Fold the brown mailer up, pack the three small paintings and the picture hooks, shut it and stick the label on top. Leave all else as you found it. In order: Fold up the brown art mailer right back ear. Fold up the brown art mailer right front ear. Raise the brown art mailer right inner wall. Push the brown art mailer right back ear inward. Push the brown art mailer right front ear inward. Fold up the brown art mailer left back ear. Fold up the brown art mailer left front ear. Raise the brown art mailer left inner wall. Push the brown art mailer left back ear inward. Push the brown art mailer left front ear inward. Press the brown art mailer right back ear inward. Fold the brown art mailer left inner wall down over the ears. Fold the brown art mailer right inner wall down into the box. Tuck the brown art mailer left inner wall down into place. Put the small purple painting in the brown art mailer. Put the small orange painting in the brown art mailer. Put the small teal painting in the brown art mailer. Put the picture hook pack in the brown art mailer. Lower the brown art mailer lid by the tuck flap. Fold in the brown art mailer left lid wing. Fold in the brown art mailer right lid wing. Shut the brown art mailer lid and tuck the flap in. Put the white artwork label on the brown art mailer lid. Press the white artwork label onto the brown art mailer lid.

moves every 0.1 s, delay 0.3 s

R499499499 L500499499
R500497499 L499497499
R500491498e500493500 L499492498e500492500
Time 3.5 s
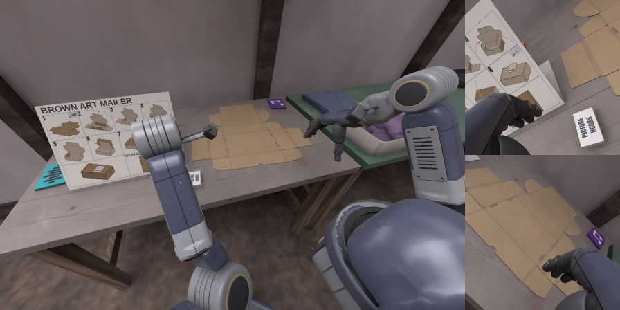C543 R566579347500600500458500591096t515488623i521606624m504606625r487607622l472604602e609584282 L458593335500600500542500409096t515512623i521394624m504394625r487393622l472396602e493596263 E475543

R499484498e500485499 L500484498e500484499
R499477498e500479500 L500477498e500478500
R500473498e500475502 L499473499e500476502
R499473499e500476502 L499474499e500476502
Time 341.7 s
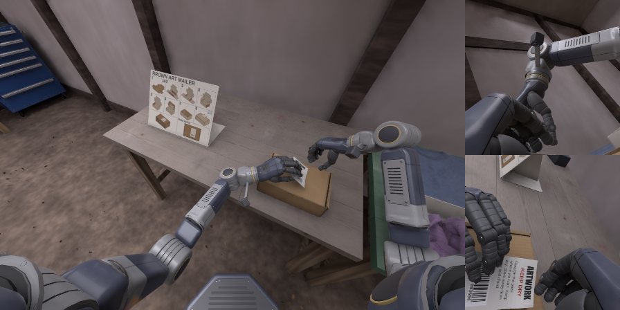C548 R576616346491599495449500586026t515527624i521568625m504568625r488568622l473570609e600610265 L555621336593538504462593498020t515472624i521437626m503437625r488440621l472438609e457626272 E500548

Lt501501501
L498501499t501499501
L496502499t501498501
L495504500t500497500
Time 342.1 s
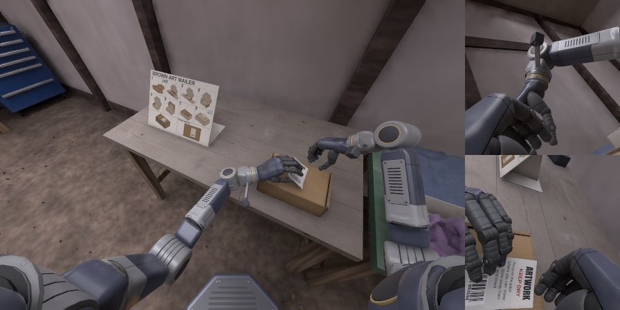C548 R576616346491599495449500586026t515527624i521568625m504568625r488568622l473570609e600610265 L555621336593538504462593498030t515480624i521435625m503435625r488435622l472432609e457626272 E500548

L494505500t500497500
L494505499t500497500
L496503499t500497500
L497501499t499497500
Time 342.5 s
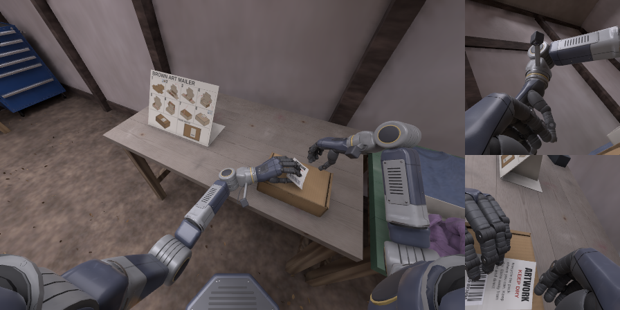C548 R576616346491599495449500586026t515527624i521568625m504568625r488568622l473570609e600610265 L554623336592538504462593498028t516478625i521435625m503435625r488435622l472432609e457626272 E500548

L498500499
hold
hold
hold
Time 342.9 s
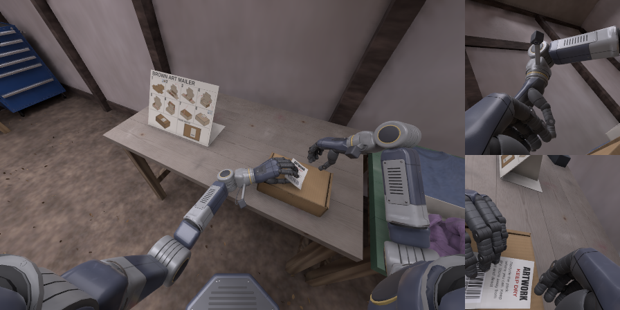C548 R576616346491599495449500586026t515527624i521568625m504568625r488568622l473570609e600610265 L553624336593538504462593498024t515474625i521435625m503435625r488435622l472432609e456626271 E500548

R495502500 L501499499501499500500
R491506502 L502499499501498500500
R485512503 L503499499500497500500t500501500
R482517505 L505499499500496500500
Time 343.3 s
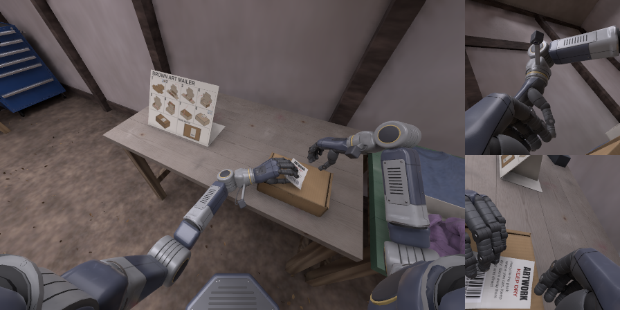C548 R576617346491599495449500586026t515527624i521568625m504568625r488568622l473570609e600610265 L553624336592538505462593498024t515473625i521435625m503435625r488435622l472432609e456626271 E500548

R482519504 L504499499500496500500
R486519503e493506497 L502499499
R491517502 L501499498500499499500
R495514501
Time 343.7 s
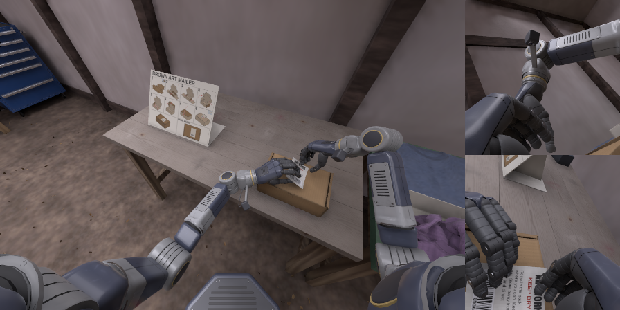C548 R569623348491599495449500586026t515527624i521568625m504568625r488568622l473570609e597613265 L555624336592538509462592497024t515474625i521435625m503435625r488435622l472432609e457627270 E500548

R497510500
R498507499
R499505499
Rm500501502 L499500500t501497500
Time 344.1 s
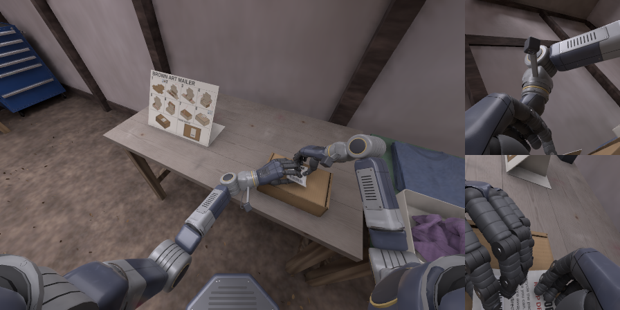C548 R566630349490599495449500586026t515526625i521567625m504567625r488568622l473570609e594616264 L555625336592537511463593496026t514475625i521435625m503435625r488435622l472432609e457627269 E500548

hold
Rr500500499
Rm500502502 Lt500499500
hold
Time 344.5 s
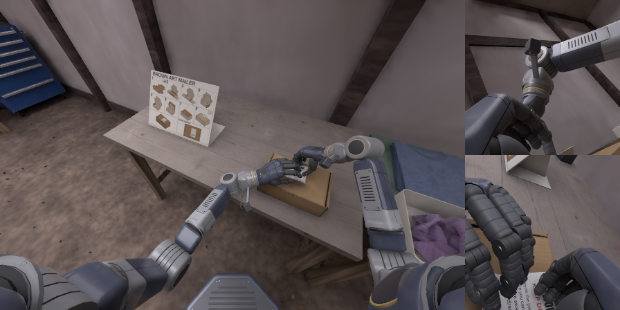C548 R566630350491599496449499586026t515526625i521567625m504566624r488568622l473570609e594616264 L556625336592537511463593496024t515473625i521435625m503435625r488435622l472432609e457627269 E500548

L499499499
Rm500503503r500500501 L498499497
Rm500504503 L496500495
Rt500502499 L495500493e492503495
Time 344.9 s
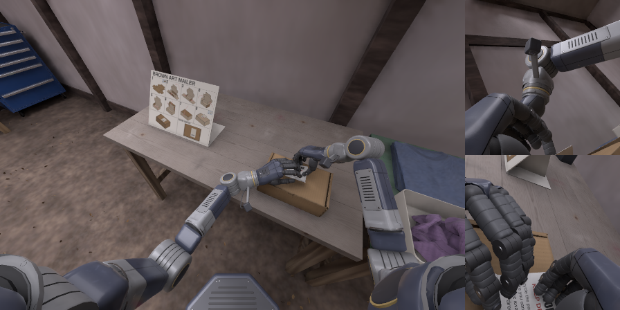C548 R566630350491599496449499586026t515526625i521567625m504566624r488568621l473570609e594616264 L555624336592537511463593496022t515472625i521435625m503435625r488435622l472432609e457627269 E500548

L493499491
Rm500505503 L491498489500500501500
Rt500499500m500506503 L489494487500500503500
L485491485499500504500
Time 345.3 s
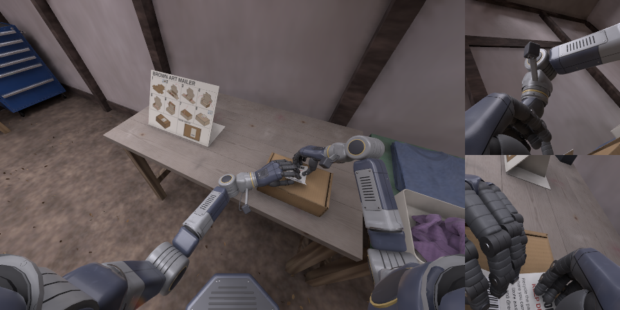C548 R566630350491599496449499586025t515527624i521567625m504565624r488568622l473570609e594616264 L554624334592537511463593496022t515472625i521435625m503435625r488435622l472432609e455628268 E500548

Rm500506504 L479486483499500507500
Rm500507504 L471480481499500510500
R499502498 L465475480499501512500
R498499497 L462473480498501514500
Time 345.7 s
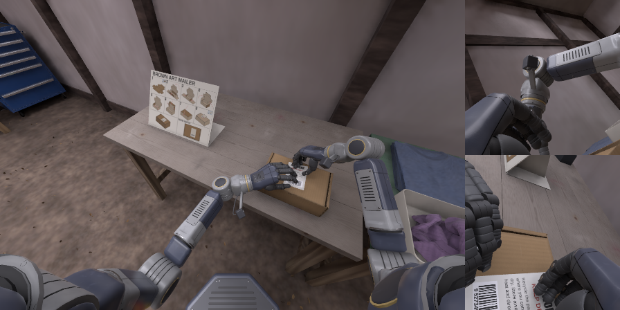C548 R566630350491599496449498586025t515527624i521567625m504566624r488568622l473570609e593616264 L548622328590542511458591495022t515472625i521435625m503435625r488435622l472432609e451630262 E500548

R494497493m500507503 L465476483498500513500
R488495488 L474483487499500510500
R486497484 L484490492499500506500
R486501484m500498498
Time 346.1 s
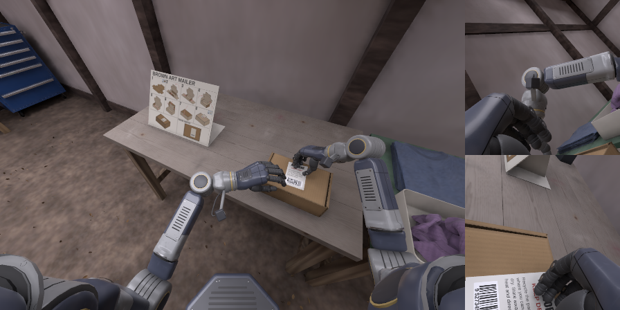C548 R566629349491599496449499586027t515527624i521567625m504568627r488568622l473570609e594616264 L533612320581559510442581493022t515472625i521435625m503435625r488435622l472432609e446632253 E500548

R490505488m500495497
R494506494
R497503497m500497499
R498499496
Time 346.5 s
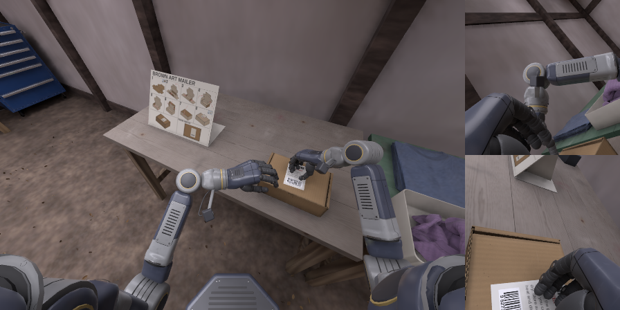C548 R560629343491599495449499586028t515526624i521567625m504571627r488568622l473570609e591619261 L527609317576565509436576492022t515472625i521435625m503435625r488435622l472432609e446632251 E500548

R496496491m500499500
R493494485
R491497482 L499499498
R491503484
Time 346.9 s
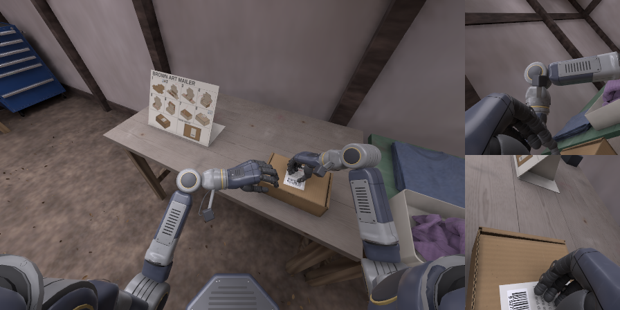C548 R559630342491599495449500586026t515526624i521567625m504567625r488568622l473570609e590620259 L527609317576564509436576492022t515472625i521435625m503435625r488435622l472432609e446632251 E500548

R494506489
R497505494
R499500498
R499495499m500501501e507496503
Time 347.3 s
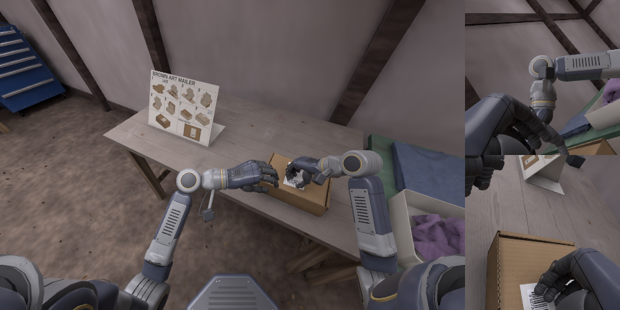C548 R556630335491599495449500586026t515526624i521567625m504567625r488568622l473570609e586623255 L527609317576564509436576492022t515472625i521435625m503435625r488435622l472432609e446632252 E500548

R499491499
R500491499
R499493499
hold
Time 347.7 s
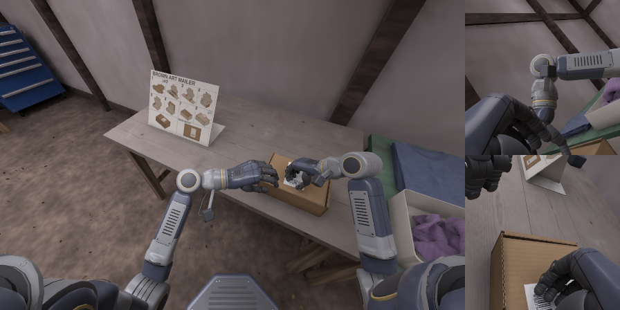C548 R556629334491599495449500586026t515526624i521567625m504567625r488568622l473570609e586623254 L527609317576564509436576492022t515472625i521435625m503435625r488435622l472432609e446632251 E500548

hold
hold
R505492497t500490500i500509500m500509500r500510500l500509500 L494496496t500508500i500492500m501491500r500491500l501492500
R511483494t500483500i500517500m500514500r500514500l500515500 L488493493t500517500i500483500m501483500r500483500l500483500
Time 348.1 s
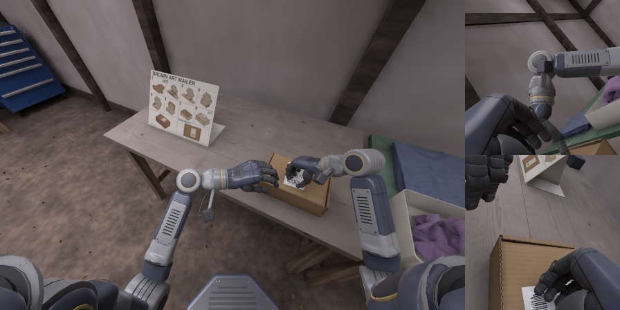C548 R555627334491599495449500586027t515526624i521567625m504568625r488568622l473570609e588622256 L527609317576564509436576492022t515472625i521435625m503435625r488435622l472432609e446632251 E500548

R520473488504501500500m500514500 L481489489t500518500i500482500m500482500r500484500l500483500
R529467481507502501500m500509500r500509499 L476487486r500488500
R538467475512505503500l500503500 L479488487500501500500l501496499
R544472471517507504500l500502500 L485492491m500499500
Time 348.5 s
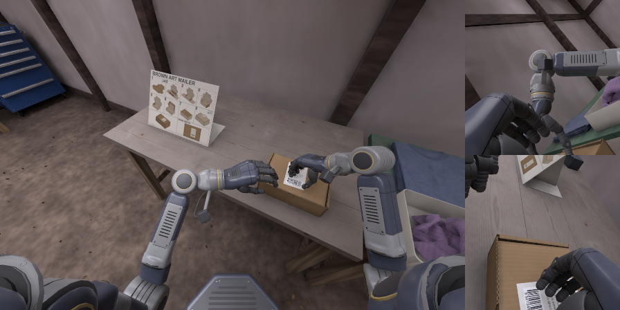C548 R559622333491599495449499586048t515515624i521579625m504578626r488578622l473581609e590621256 L524607315576564509436576492044t515482625i521424626m504423625r487423622l472420610e445632250 E500548

R545477471520507505500l500502500 L492496495
R542480473519507504500
R532485479514506503500
R521490486509503502500
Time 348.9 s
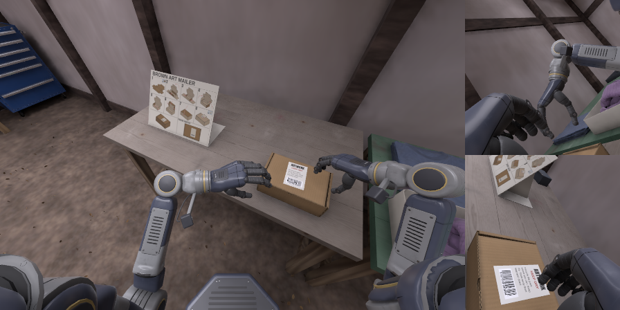C548 R576609323487597518457478588060t515509624i521584625m504584626r487584621l473586609e588623247 L516602311576564509436577493060t515491625i521416625m504416625r487415622l473414609e445633247 E500548

R510495493505501501500e498501494
hold
hold
hold
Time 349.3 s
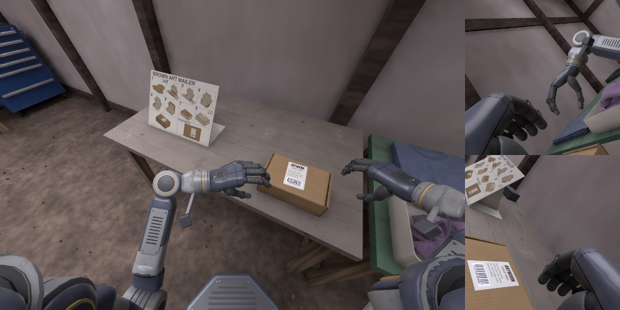C548 R588603317484592536464460584060t515509624i521584625m504584626r487584621l473587609e581627240 L516602311576564509436576493061t515491625i521416625m504416625r487415622l473413609e445633247 E500548

L499499499
hold
hold
hold
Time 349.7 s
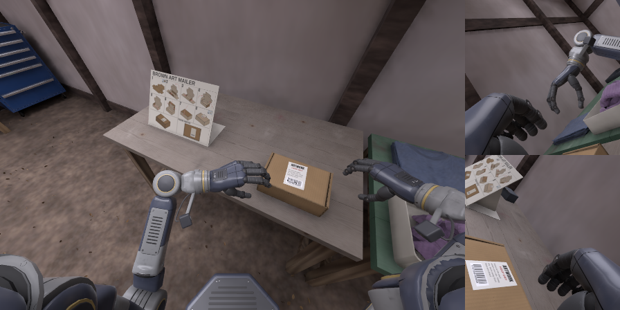C548 R589603316484591538464459584060t515509624i521584625m504584626r487584621l473587609e581627239 L516602311576564509436576493061t515491625i521416625m504416625r487415622l473413609e445633247 E500548

hold
hold
hold
hold
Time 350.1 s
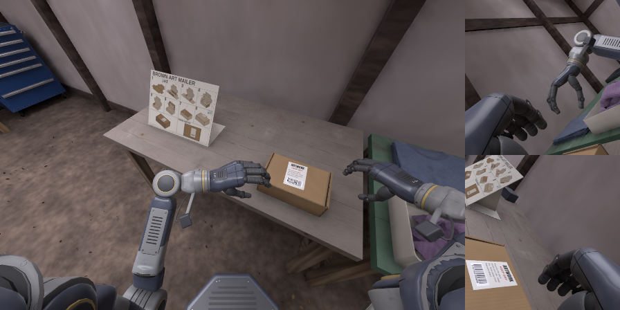C548 R589603316484591538464459584060t515509624i521584625m504584626r487584621l473587609e581627239 L516602311576564509436576493061t515491625i521416625m504416625r487415622l473413609e445633247 E500548

done
